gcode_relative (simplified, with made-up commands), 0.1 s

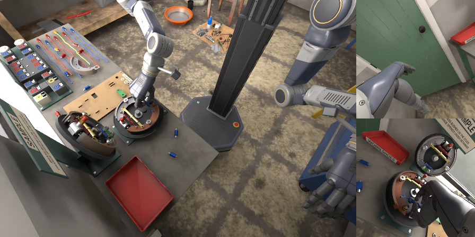R 463 -184 64, 0 0 -100, 99 -14 0, 0, tips 18 35 106, 19 56 108, 7 43 66, -10 40 59, -21 40 53. L 442 404 164, 29 0 -96, -96 0 -29, 96, tips 15 12 123, 21 -106 124, 4 -106 125, -13 -107 122, -28 -104 102. Base. Camera 700 138 640, -40 -27 -88, -59 81 2

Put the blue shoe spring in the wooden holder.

T1 G91 G1 X1.8 Y-6.4 Z7.7
